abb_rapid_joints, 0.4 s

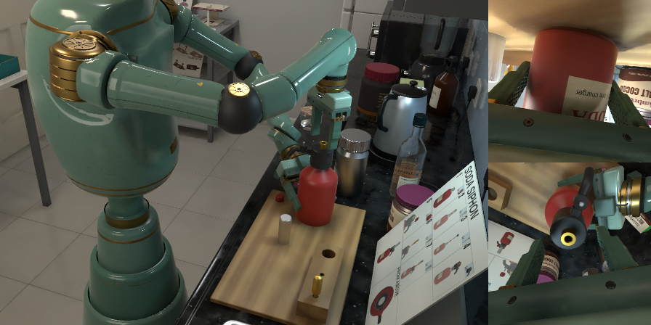R joints 85 11 -72 72 -149 128 162, 521 -44 241, 1 0 -100, -52 86 0, 67. L joints 61 24 -94 84 -159 14 -144, 522 -43 59, 47 -74 -48, 84 54 1, 92. Torso joints 447. Base. Camera 465 -1059 740, -11 86 -50, 99 15 4
T_ROB_R: MoveAbsJ [84.9,10.5,-72.3,72.0,-148.8,128.1,161.9], vmax, fine, tool0;
T_ROB_R: g_MoveTo 67.5;
T_ROB_L: MoveAbsJ [60.6,24.3,-93.9,83.6,-158.5,13.6,-144.2], vmax, fine, tool0;
T_ROB_L: g_MoveTo 92.2;
Set_torso [447.1];
Set_base [0.0,0.0,0.0];

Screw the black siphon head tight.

T_ROB_R: MoveAbsJ [86.1,10.1,-72.3,85.6,-147.5,133.5,167.4], vmax, fine, tool0;
T_ROB_R: g_MoveTo 42.5;
T_ROB_L: MoveAbsJ [66.0,21.5,-99.6,77.8,-151.4,7.4,-142.4], vmax, fine, tool0;
T_ROB_L: g_MoveTo 81.9;
Set_base [0.1,0.1,0.0];
